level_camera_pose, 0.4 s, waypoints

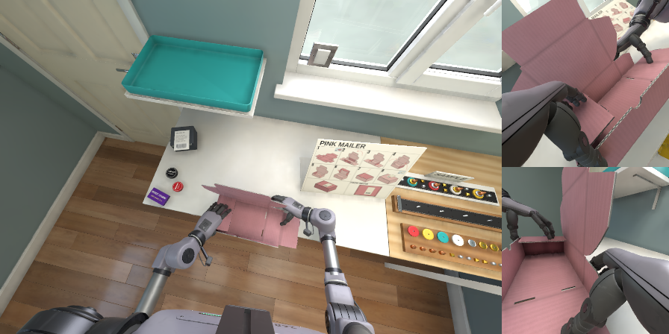R 114 837 93, -59 79 -16, -56 -25 79, 96, tips 19 -12 122, 25 97 126, 5 106 125, -16 106 122, -40 102 103. L -131 788 54, 14 97 20, -50 24 -83, 96, tips 15 12 123, 26 -105 124, 5 -108 125, -16 -106 122, -40 -102 103. Base. Head 7 69. Camera 1644, 0 93 36, 100 0 0
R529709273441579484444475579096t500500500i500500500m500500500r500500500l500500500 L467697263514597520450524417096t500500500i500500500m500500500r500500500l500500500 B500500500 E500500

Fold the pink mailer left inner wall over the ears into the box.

R528711273440579486443471577084t483507500i499495501l500501500 L464700262507599508437511423096t501496501i500500501m500501500l501500501
